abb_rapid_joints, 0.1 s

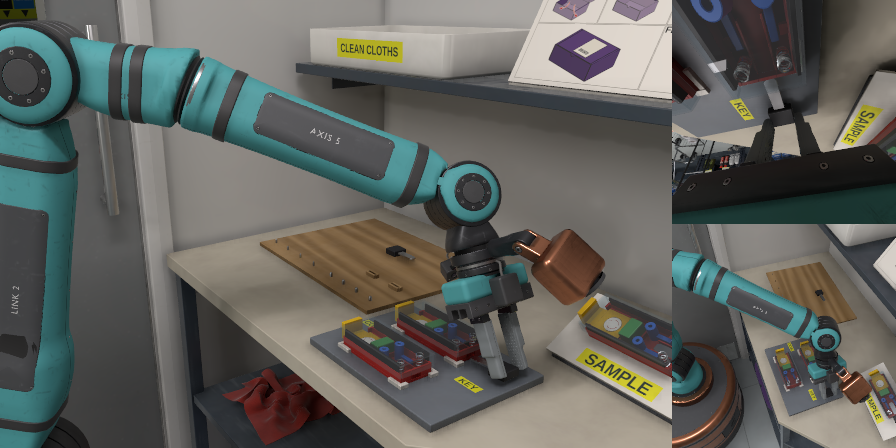R joints 35 5 107 -26 55 69, 574 -451 35, -1 -43 -90, 100 -2 0, 29. Camera -48 -973 482, 54 78 -31, 82 -57 -2
MoveAbsJ [34.6,5.2,107.4,-25.8,55.3,69.0], vmax, fine, tool0;
g_MoveTo 28.8;

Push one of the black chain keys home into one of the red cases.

MoveAbsJ [34.6,5.3,107.4,-25.9,55.1,69.0], vmax, fine, tool0;
g_MoveTo 21.0;
